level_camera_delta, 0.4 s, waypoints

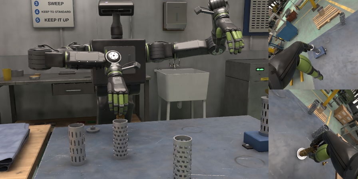R -52 272 1044, 1 100 0, 23 0 -97, 22, tips 15 27 124, 21 61 125, 4 66 125, -12 58 122, -28 60 110. L 376 43 1131, 0 100 1, -24 -1 97, 96, tips 15 12 123, 21 -106 124, 4 -106 125, -13 -107 122, -28 -104 102. Base. Camera 394, 0 18 98, 100 1 0

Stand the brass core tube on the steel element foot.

R500499500500501501510t500493500i500508500m500507500r500510500l500509500 L500501500499501500500 B499500500
